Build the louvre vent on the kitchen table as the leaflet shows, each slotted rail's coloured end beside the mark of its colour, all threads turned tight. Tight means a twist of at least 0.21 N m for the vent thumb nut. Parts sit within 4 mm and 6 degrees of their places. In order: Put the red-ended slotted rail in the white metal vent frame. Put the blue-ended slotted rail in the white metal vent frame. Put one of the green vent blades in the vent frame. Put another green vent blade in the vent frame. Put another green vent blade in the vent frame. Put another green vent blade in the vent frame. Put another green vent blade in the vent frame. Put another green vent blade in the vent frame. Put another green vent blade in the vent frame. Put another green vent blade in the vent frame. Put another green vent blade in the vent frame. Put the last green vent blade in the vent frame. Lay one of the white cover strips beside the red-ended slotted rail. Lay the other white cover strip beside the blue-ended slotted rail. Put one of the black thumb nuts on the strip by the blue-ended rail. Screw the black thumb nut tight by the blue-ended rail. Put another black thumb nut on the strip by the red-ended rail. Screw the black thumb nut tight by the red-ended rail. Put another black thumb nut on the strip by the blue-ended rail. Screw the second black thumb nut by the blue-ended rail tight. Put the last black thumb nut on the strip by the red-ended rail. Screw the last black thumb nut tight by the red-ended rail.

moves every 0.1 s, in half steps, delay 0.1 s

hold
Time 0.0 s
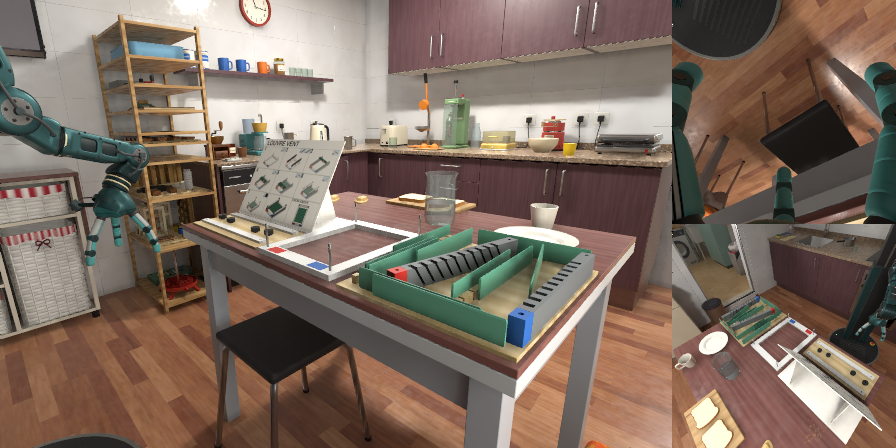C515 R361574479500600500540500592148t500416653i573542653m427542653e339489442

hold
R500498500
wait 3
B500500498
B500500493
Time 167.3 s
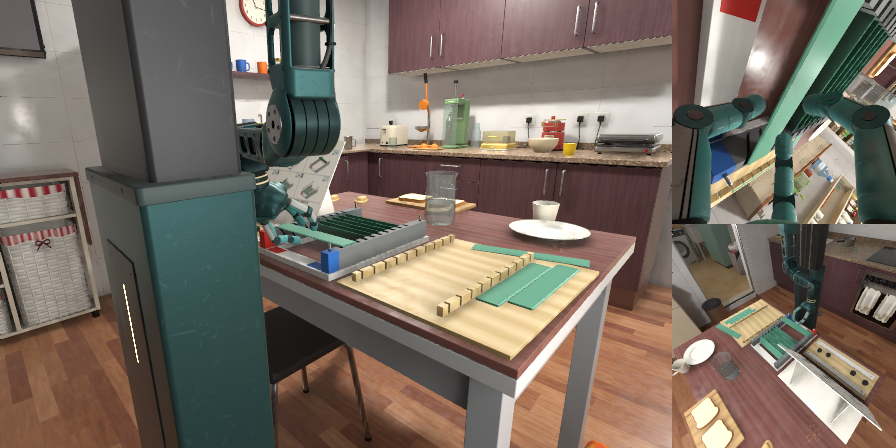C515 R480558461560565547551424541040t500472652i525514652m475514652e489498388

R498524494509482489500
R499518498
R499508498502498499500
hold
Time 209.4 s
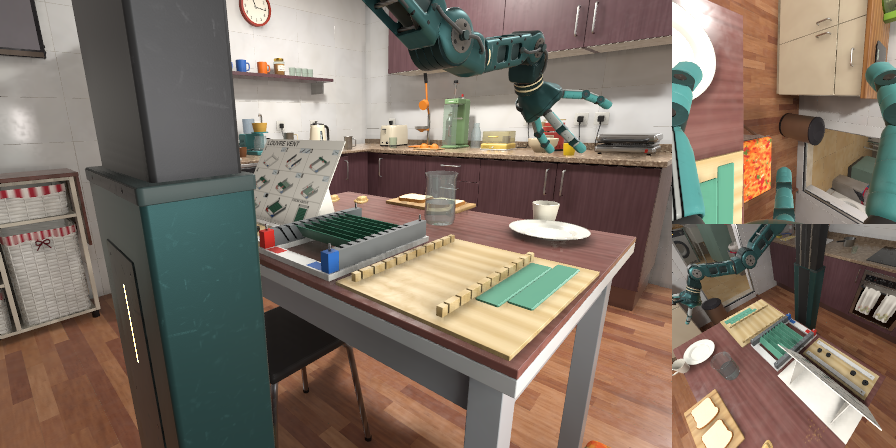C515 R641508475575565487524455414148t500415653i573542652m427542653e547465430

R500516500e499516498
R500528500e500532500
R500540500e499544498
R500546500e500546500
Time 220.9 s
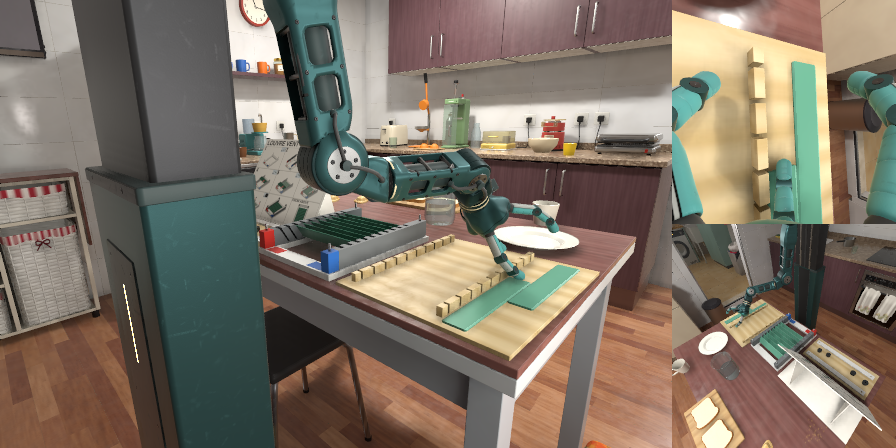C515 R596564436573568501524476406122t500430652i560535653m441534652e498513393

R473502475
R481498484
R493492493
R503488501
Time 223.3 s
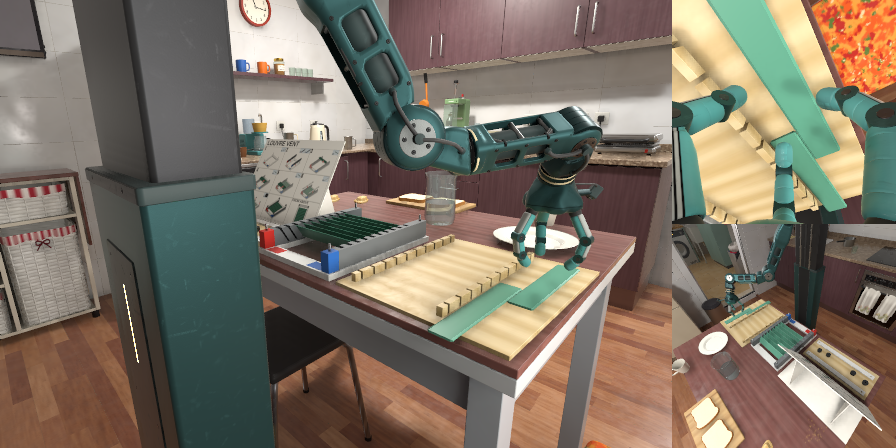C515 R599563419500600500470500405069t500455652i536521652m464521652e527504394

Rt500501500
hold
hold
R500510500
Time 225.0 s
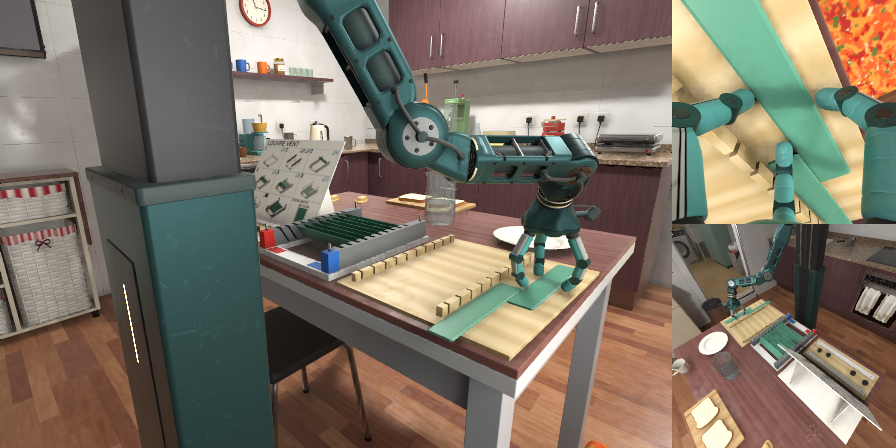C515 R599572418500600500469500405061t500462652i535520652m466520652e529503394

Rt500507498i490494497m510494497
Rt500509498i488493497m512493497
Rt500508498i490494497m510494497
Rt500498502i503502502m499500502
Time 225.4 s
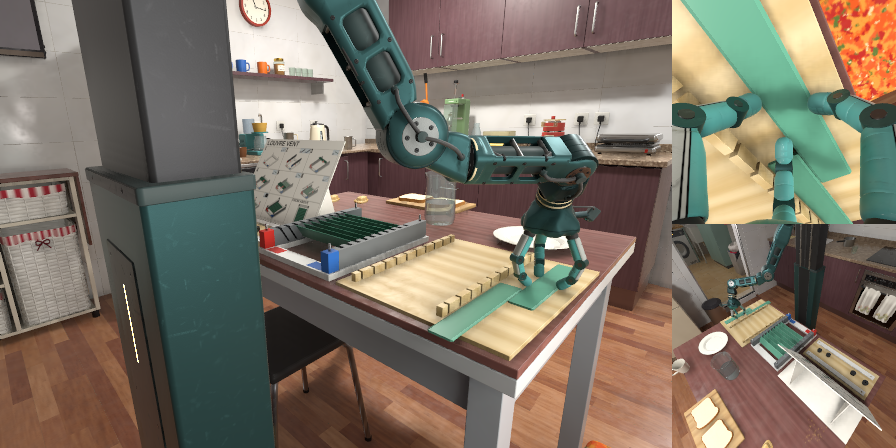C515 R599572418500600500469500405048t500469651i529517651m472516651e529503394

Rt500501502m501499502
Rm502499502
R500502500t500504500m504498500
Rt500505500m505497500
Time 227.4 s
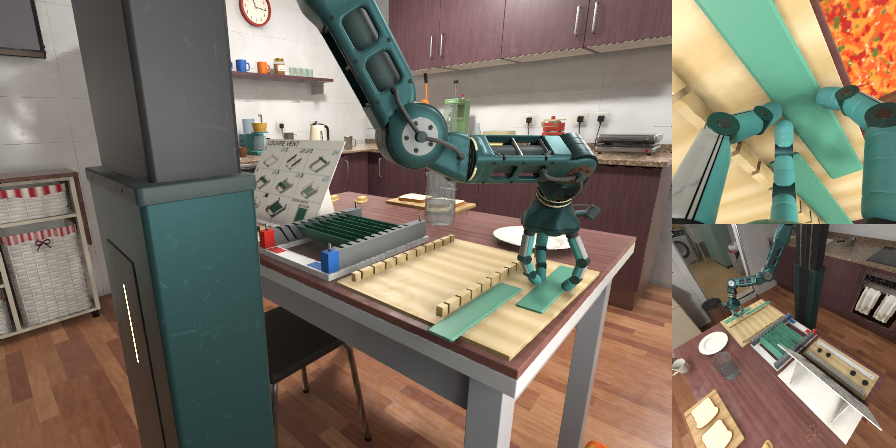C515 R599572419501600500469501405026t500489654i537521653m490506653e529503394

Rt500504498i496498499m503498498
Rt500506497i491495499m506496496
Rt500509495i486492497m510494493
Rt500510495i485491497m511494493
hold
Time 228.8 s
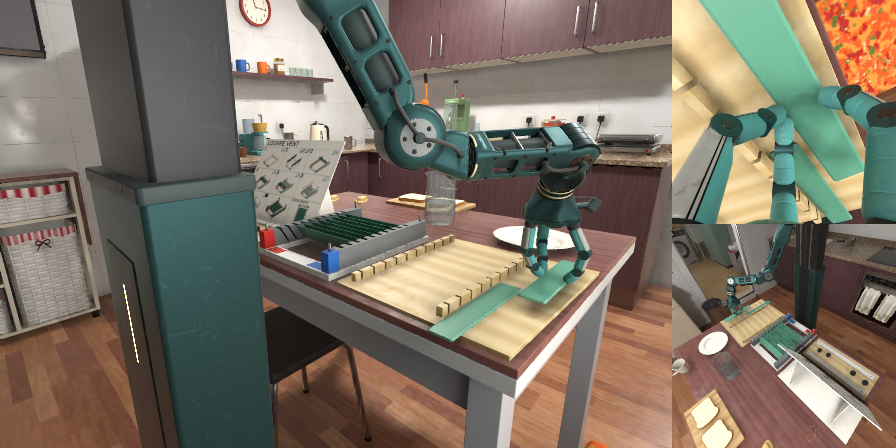C515 R599568418500600500469500405022t500493652i538522653m493504652e528504393

hold
hold
R499484503
R498468504
R490450510500498500500
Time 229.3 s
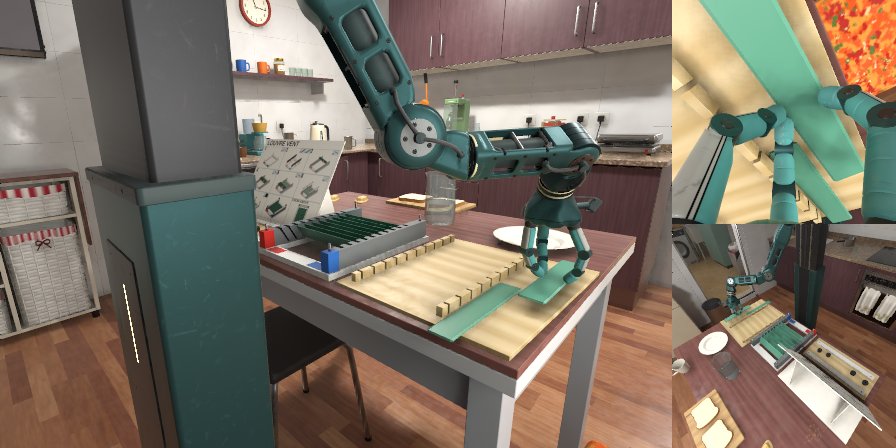C515 R599567419500600500469500405022t500493652i538522653m493504652e528504393

R476442519500496500500
R453450527499486498500
R434470531499476498500t500507496i488493497m508495495
R421486533498470501500t500508496i486492497m509495495
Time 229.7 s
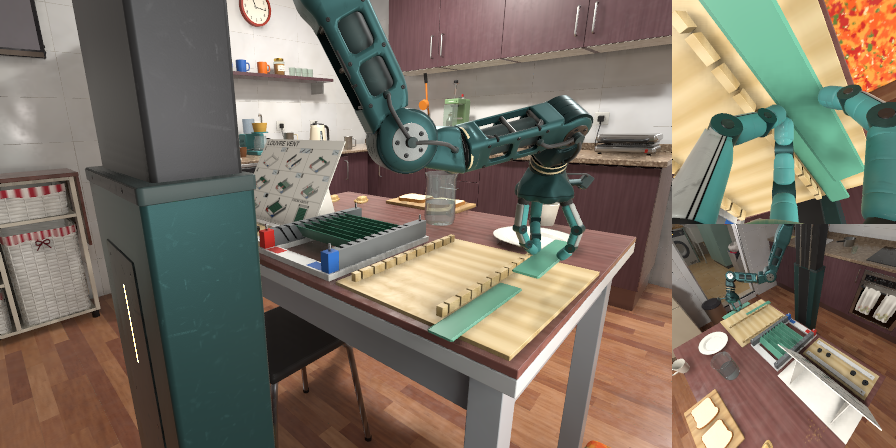C515 R594557422501600500473500404022t500493652i538522653m493504652e524506394

R421494533500470500500i485491496m510494493
R419496531500468500500
R419498531500468500500t500508495
R419496531500468500500t500508496i486492497m509495495
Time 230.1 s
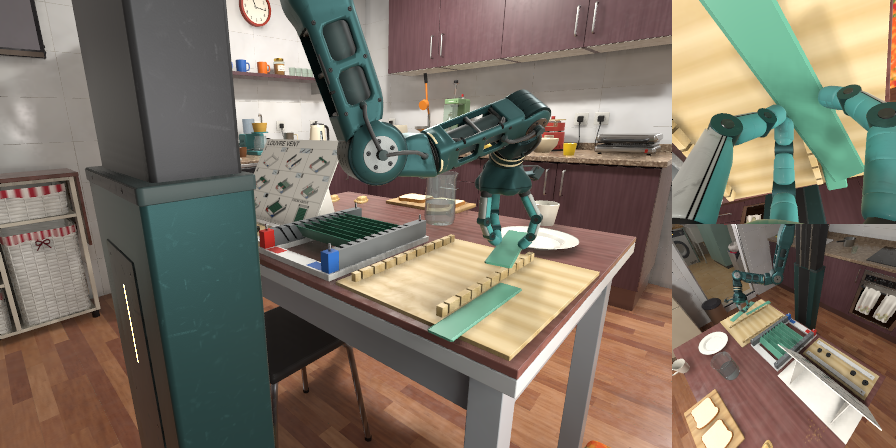C515 R578555428502600500494500400022t500493652i538522653m494504652e513510395

R420496531500468500500t500507496i488493497m508495495
R420496531500470500500t500506497i489494497m507496496
R420498531500470500500
R421498530501468502500
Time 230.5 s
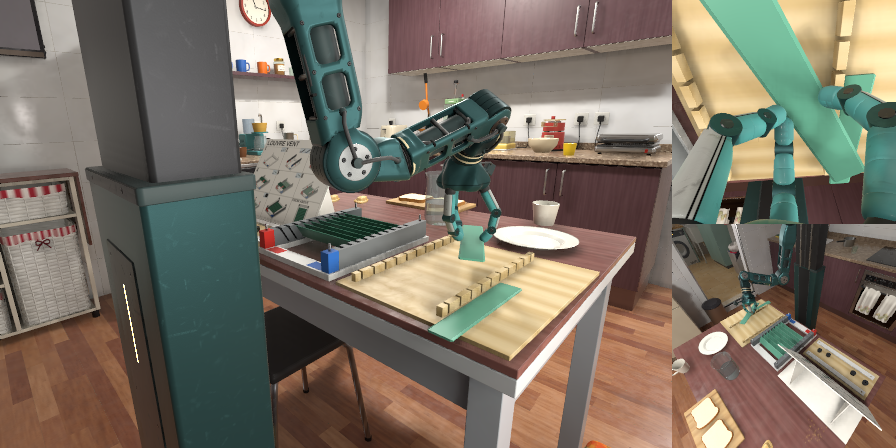C515 R561554435503600500517500401022t500493652i538522653m494504652e503512394

R421496530501468502500
R420496531500468500500i487493498m508495496
R421496533502468499500i488493498m507496496
R421496533502468499500i489493498
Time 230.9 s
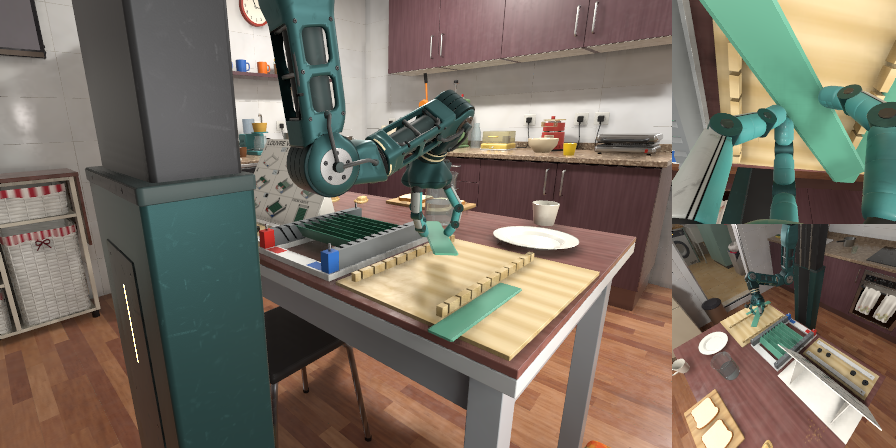C515 R545553441503600501538499408022t500493652i538522653m494504652e495513392

R420496531501468502500t500507497i488493497m508496495
R420496531501470502500t500506497m507496496
R420496531501470502500t500507496i487492497m508495495
R420496531502468499500t500508495i486492496m509495494
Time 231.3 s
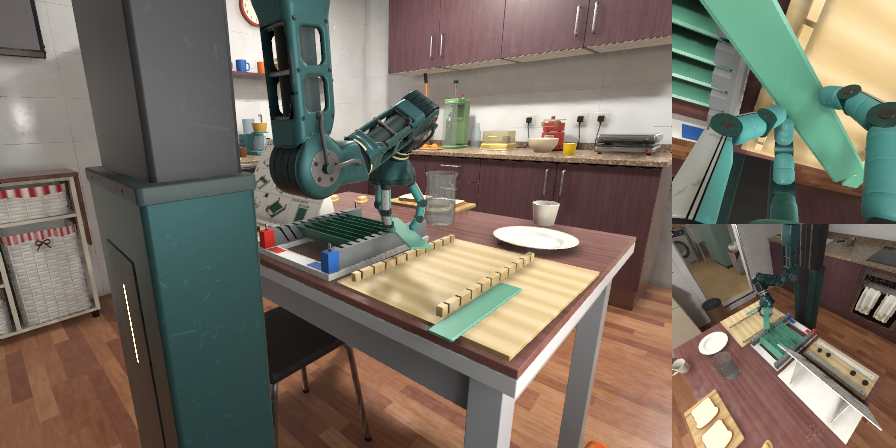C515 R528553447503600502558500419022t500493652i538522653m494504652e490513389

R420498531502468499500i485491496m510494494
R420496531503468501500
R421496530501470502500t500508496
R421496530501468502500
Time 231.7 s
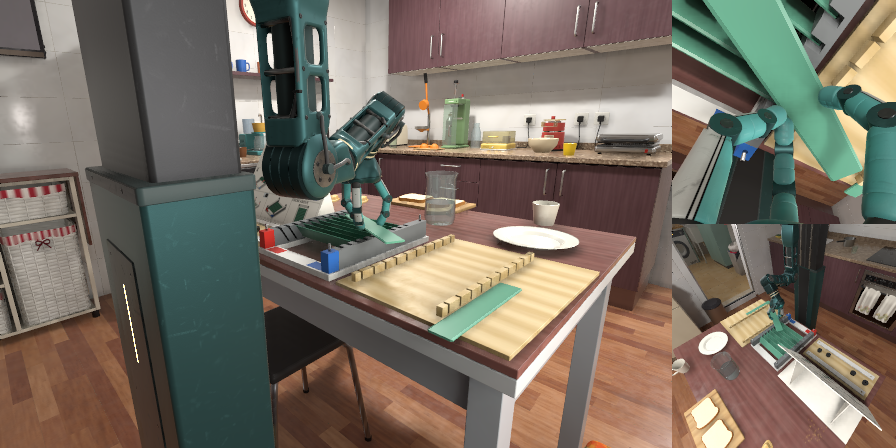C515 R512552454504600503575499434022t500493651i538522653m494504652e488513387

R421496533501468502500
R421496533503468501500
R421498533503470501500
R427504528501472502500
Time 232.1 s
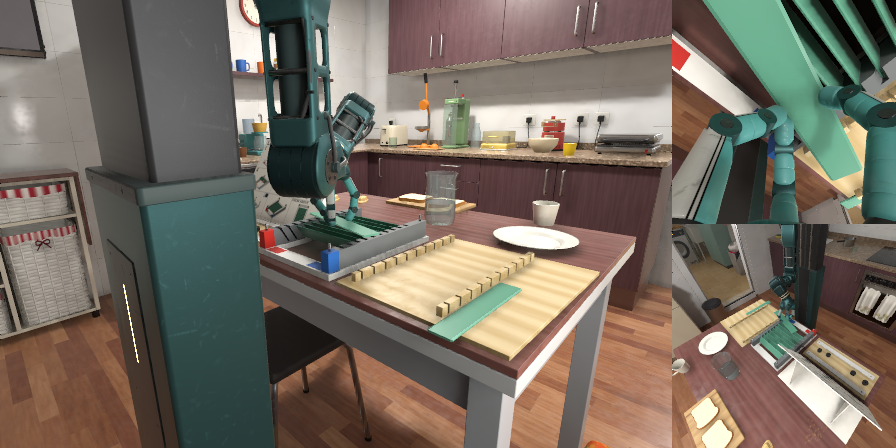C515 R495551460503600505588499452022t500493652i538522653m494504652e489513389

R437512524501476502500
R460522516501484502500
R481530508501492502500
R497522502
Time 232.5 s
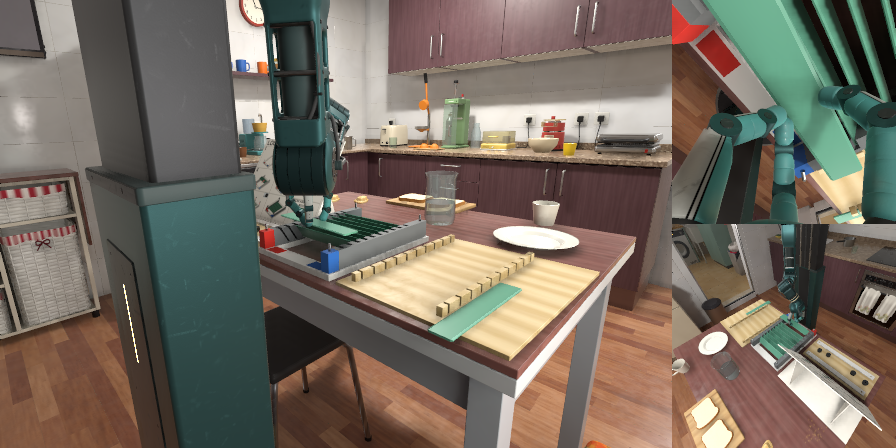C515 R482554465503600506595499468021t500493652i537522653m494504652e489513393

Rt500505498i489494498m507496497
hold
Rm507496496
Rt500507496i487492497m509495494
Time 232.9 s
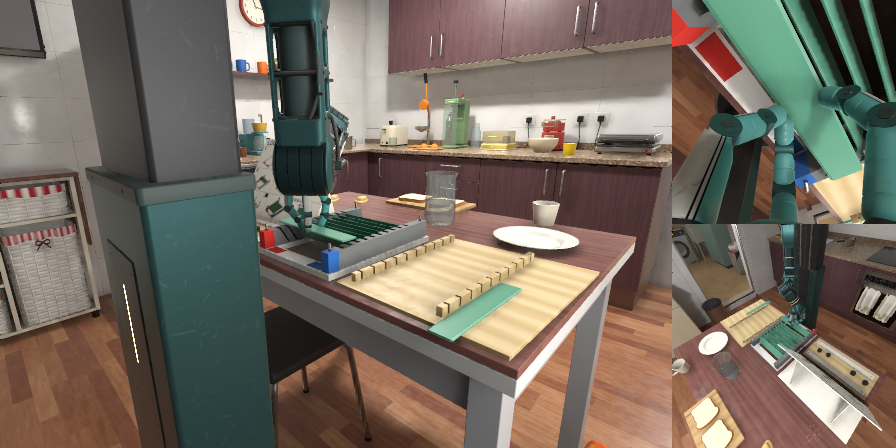C515 R482556465502600506595500468021t500493652i537521653m494504652e489513392

R500504500500498500500t500513493i480488494m515491489
R502510499499498498500t500516490i475485491m520488485
R502512499499498498500t500516490i474485491
R502512499497496499500t500516490i473484490m521488484
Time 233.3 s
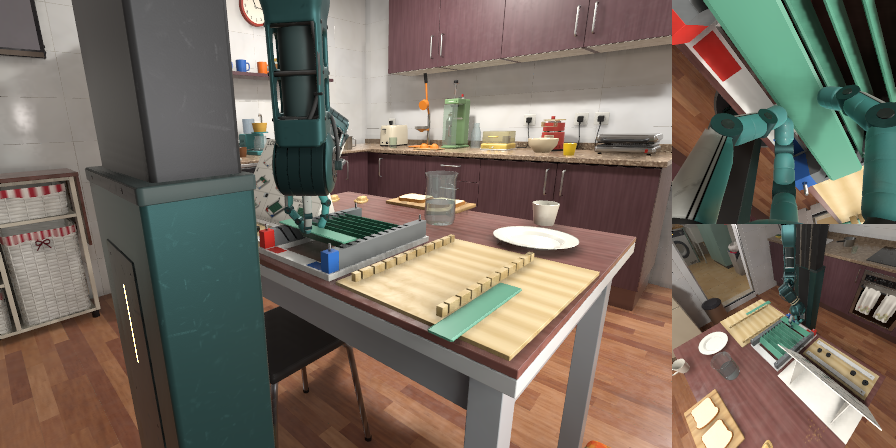C515 R482558465502600505595499469020t500494652i537521653m494504652e489513392

Rt500504495i479488493m509495491
Rt500481501i492495498m487508500
R500500500t500468502i501501500m475514502
Ri515508503m469518503
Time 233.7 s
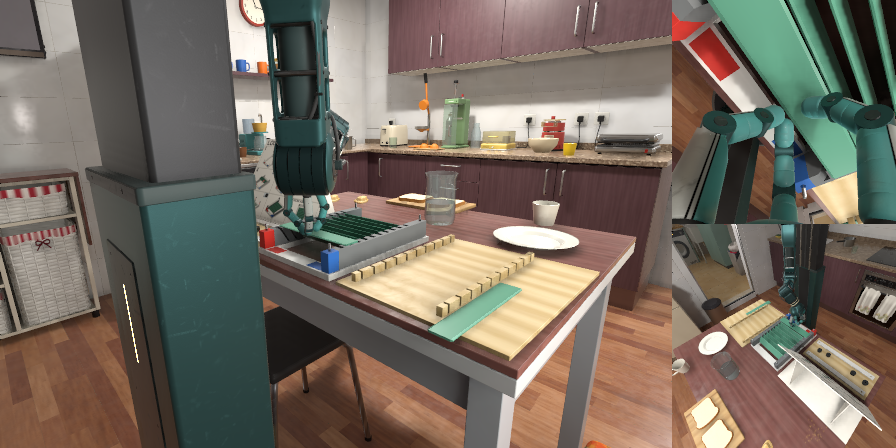C515 R482559465502600504596499471018t500486651i524514649m491505650e489513393

Rt500477501
Ri508504501
Ri505503501
hold
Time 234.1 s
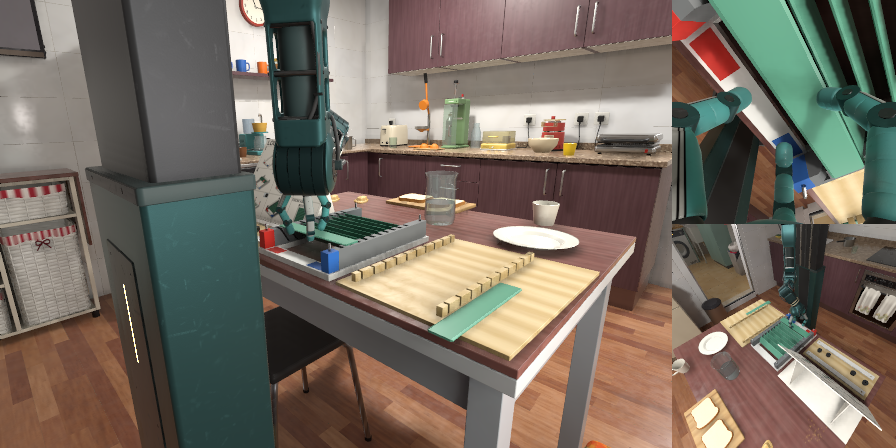C515 R482559465502600504596499471068t500457653i536521652m463521653e489513393

Ri504502501
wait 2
R500490500i501501500
R500478500i499499500
R500470500i498499500
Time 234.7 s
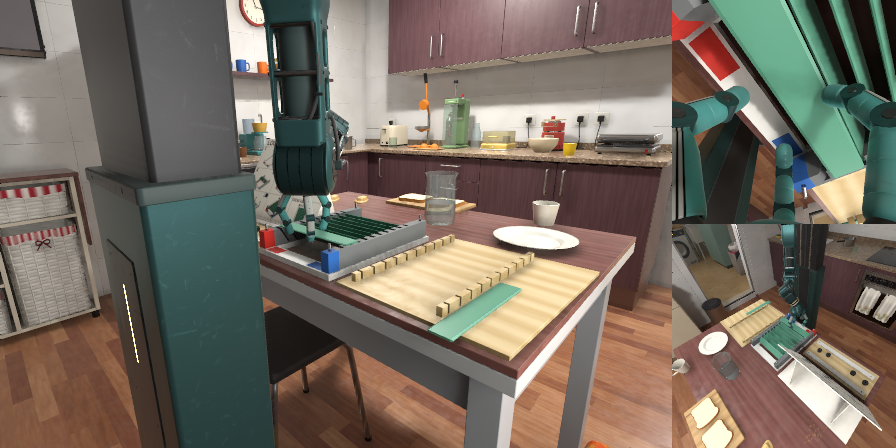C515 R482558465502600504596499471072t500456653i540523653m463522652e489513393

R500472500i498499500
R500482500
hold
hold
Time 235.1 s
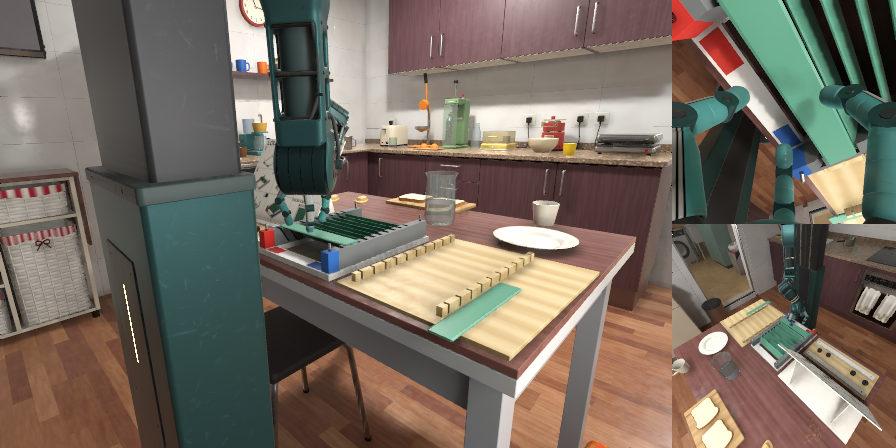C515 R482553465502600505596499471071t500456653i539522653m463522652e490513394

hold
R500494500
R500480500e500482500
R500464500e499464498
R500456500e499452498
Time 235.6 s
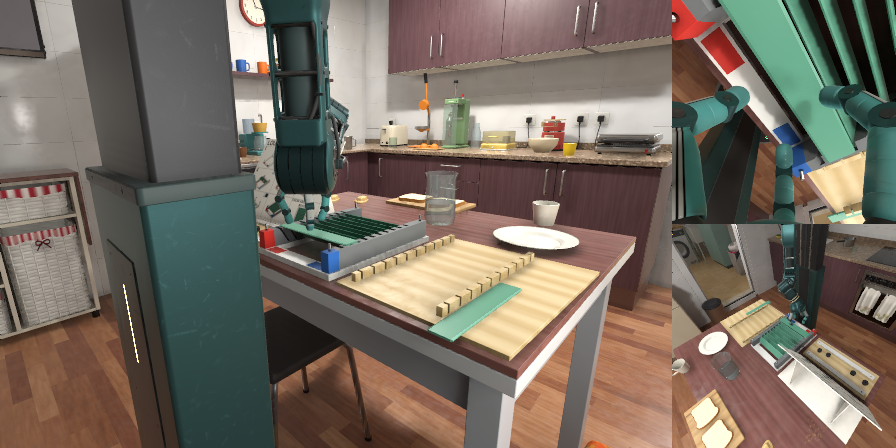C515 R482552465502600504596499471071t500456653i538522653m463522652e490512394

R500460500e501454497
R500470500e499466498
hold
hold
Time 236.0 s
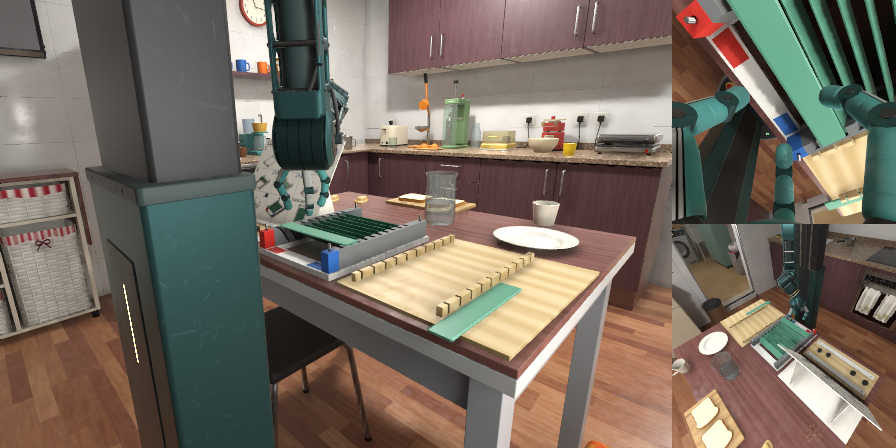C515 R482543465502600504596499471071t500456653i538522653m463522652e490503394

hold
hold
R500502500498494494500t500502500i499499500m501499500
R499506498496486488500t500508500i494496500m506497500
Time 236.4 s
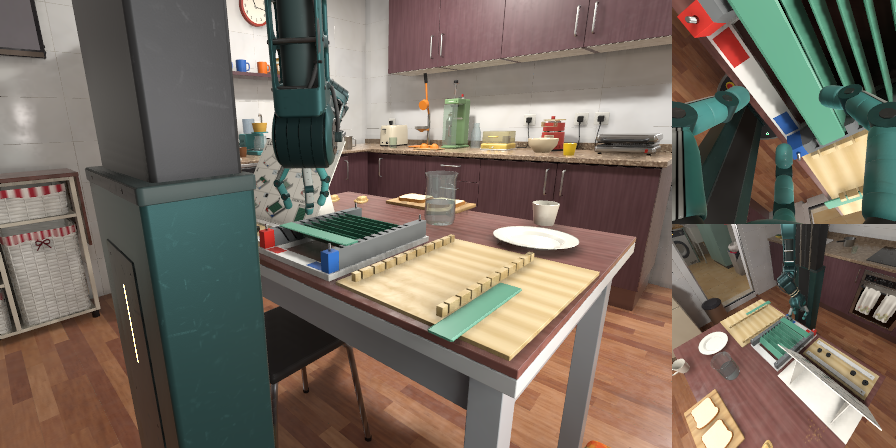C515 R482543465502600504596499471071t500456653i538522653m463522652e490503394

R496512498494474477500t500513500i489494500m510494500
R494518499494466470500t500513500i489494500m510494500
R494522499494458463500t500507499i494496499m506497500
R495522496496454459500t500504500i495497500m505497500
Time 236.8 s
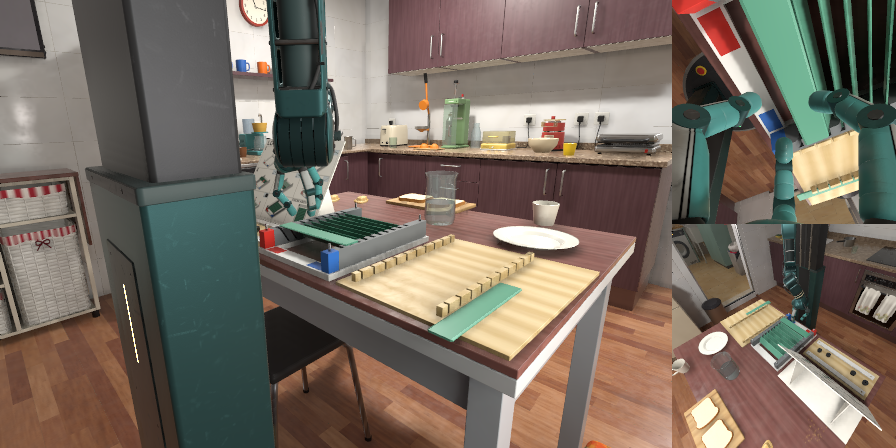C515 R482546464519598503598481490048t500469653i529516653m472516653e489503397

R494522495499452457500t500504499i496498499m503498499
R493524493504452456500t500507498i492495497m507496497
R494526492509452457500t500501499i498499499m502499499
R497526492512452458500t500498501i500500501m500500501
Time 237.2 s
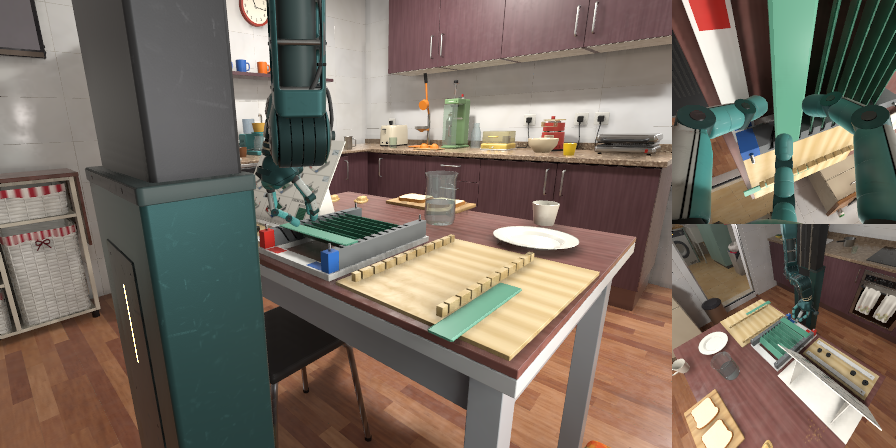C515 R481551464546588515585452522035t500475652i522513651m477513651e487503397

R497526492516454460500t500496501
R497526492517454461500i502501501
R497524492519456465500
R498524494520460469500
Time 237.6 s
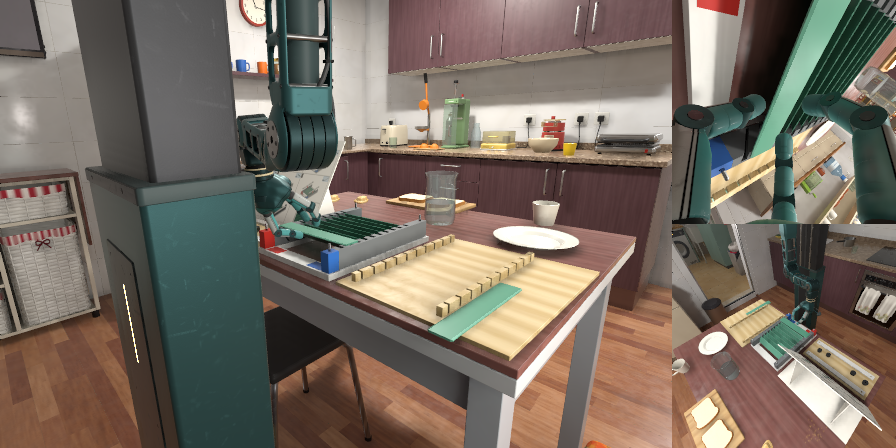C515 R481556463559569541557428539040t500472652i524514653m476514653e489503389

R499528496516472481500
R499528496509484492500
R499518498
hold
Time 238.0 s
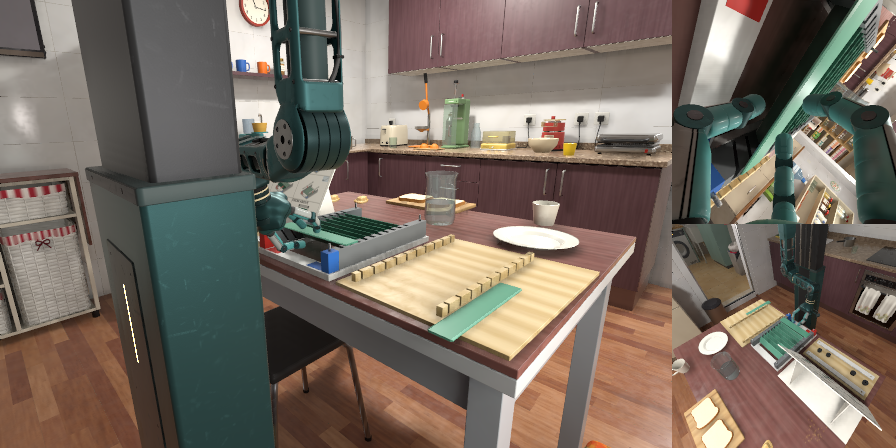C515 R481560463559557557541418540040t500471652i525514652m476514653e492503384

hold
R500500500
R501500502
R506500505
R510500510
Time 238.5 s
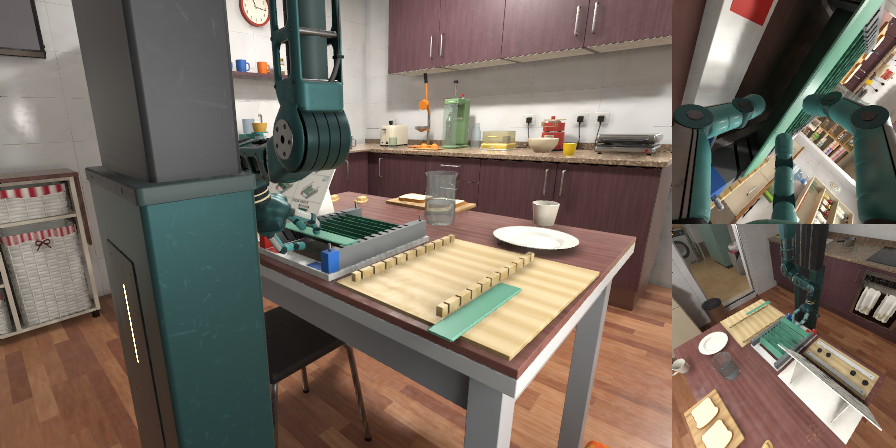C515 R481561463558557558541418540040t500471652i525514652m476514653e492503384

R513500515
R515500519
R517500517
R514500513t500502500i498499500m503499500
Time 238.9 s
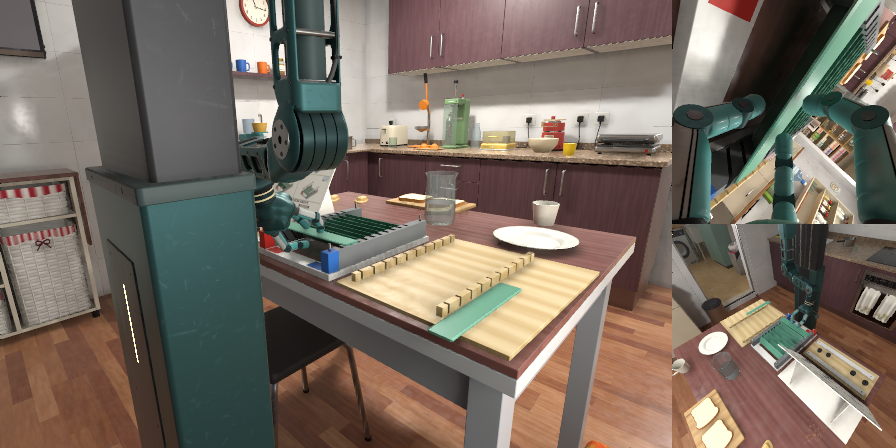C515 R483561465558557558541418540040t500471652i525514652m476514653e492503384

R507500507t500508500i493496500m504497500
Rt500510500i494497500
Rt500505500m505497500
Rt500504500i496498500m505497500
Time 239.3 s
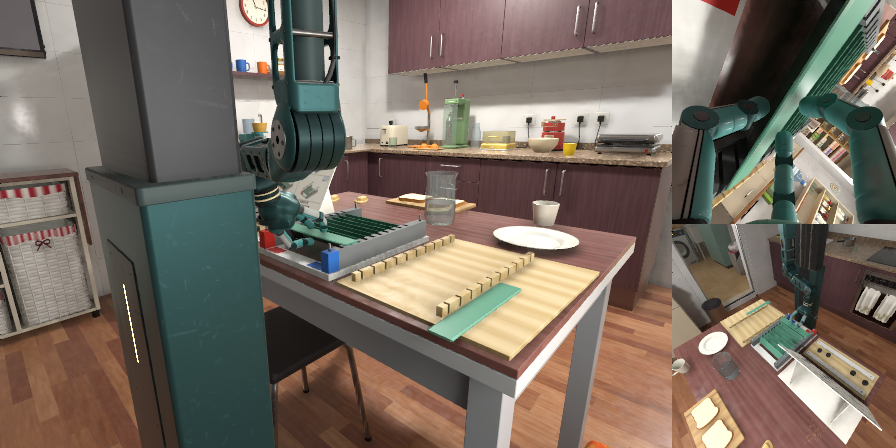C515 R485561468558557557541418540030t500478652i520512653m479512653e491503385

Rt500501500i499499500m502499500
Rt500505498i494496497m505497497
Rt500501500i498499500m502499500
Rt500504499i495497498m506497498
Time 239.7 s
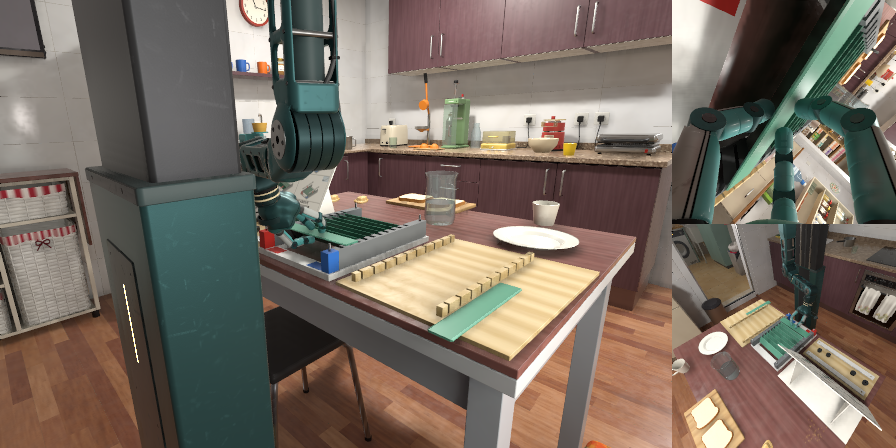C515 R485561468558557558541418540022t500482652i517510652m483510652e491503385

R500496500t500510495i487492493m514492493
R500494500t500519489i476486484m524486484
R500496500t500521488i475486482m526485481
R500500500t500521489i480489486m521488485
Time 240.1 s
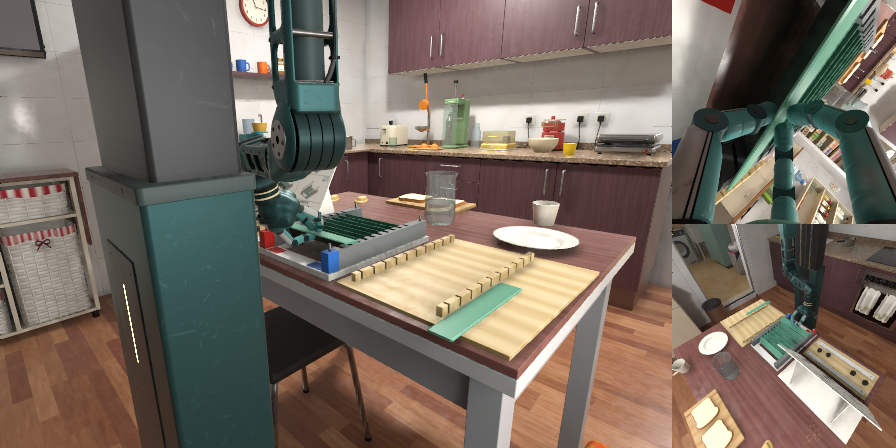C515 R485560468558557558541418540005t500485651i508505648m492505648e491503385

R499492498t500521488
R499482498
R499470498
R499466498495502503500t500519489i482489486
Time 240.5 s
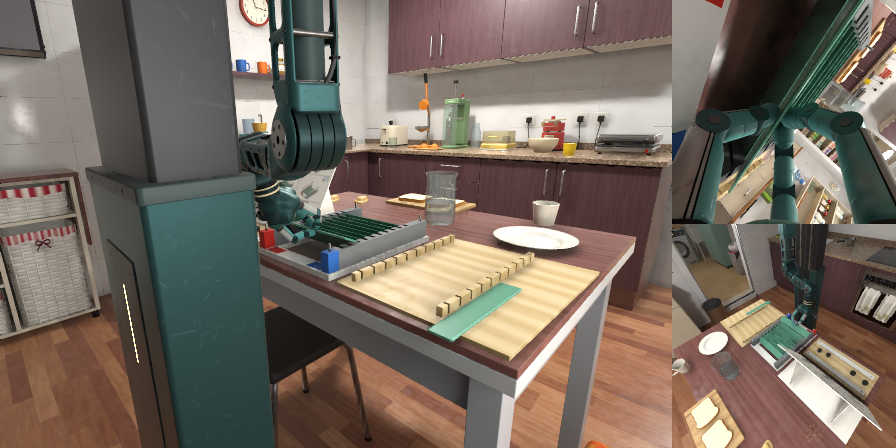C515 R485558468558557558541418540000t500488650i506503647m494503647e491503384

R497470495488502511500
R493482493480500521500
R492490491473500528500
R490494492470502530500
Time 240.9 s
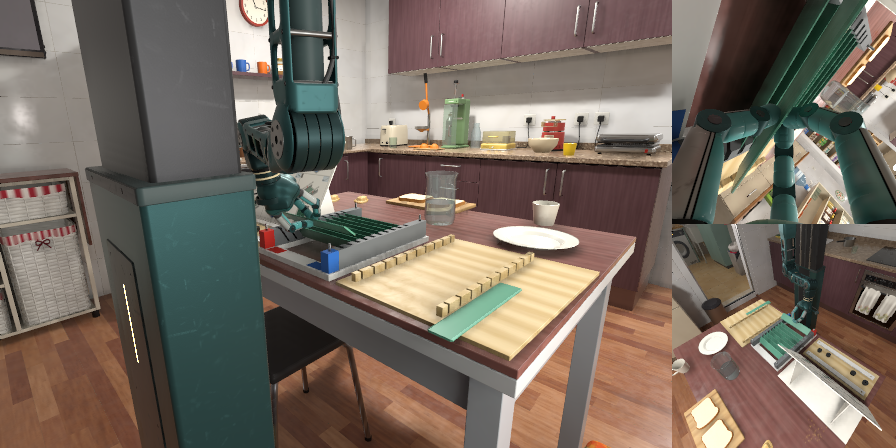C515 R484552466554566553547425546000t500488650i506503647m494503647e491503385

R491496494475502524500
R494498495483500517500
R498500497491500508500
hold
